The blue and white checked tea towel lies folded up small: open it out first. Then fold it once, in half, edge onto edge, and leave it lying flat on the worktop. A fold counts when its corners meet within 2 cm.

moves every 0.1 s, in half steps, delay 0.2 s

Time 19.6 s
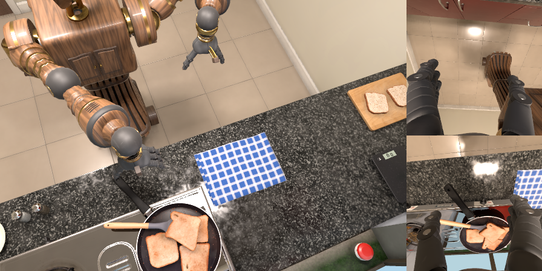C568 R464744320500600500593500537126t500425645i523574647m500574647r477574647e407714377 L517756432500600500407500463126t500576645i523426647m500426647r477426647e527708517

hold
R500496500e500498500 L500496500
R500490500e500490500 L500490500
R498480500e500480500 L500480500e500482500
R499470502e500470500 L498470500e500472500
R498460500e500464500 L498462500e500462500
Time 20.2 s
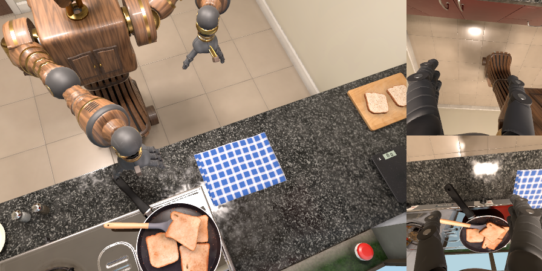C568 R464742320500600500593500537126t500425645i523574647m500574647r477574647e407713377 L517754432500600500407500463126t500576645i523426647m500426647r477426647e527707517

R500452500e503470495 L498454500e496452501
R500448500e502468493 L500446500e490442502
R500448500e500460498 L500446500e490442502
R500450500e500454500 L498450500e494448501
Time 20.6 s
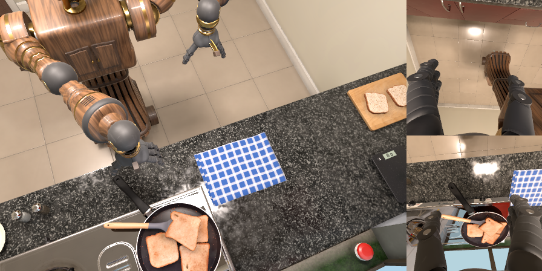C568 R464731320500600500593500537126t500425645i523574647m500574647r477574647e407704376 L517743432500600500407500463126t500576645i523426647m500426647r477426647e525695517

R500454500e500456500 L499456502e500458500
R500454500e500456500 L500456502e500456500
R502456500e500456500 L500454500e498456500
R500454500e500456500 L500454500e500456500
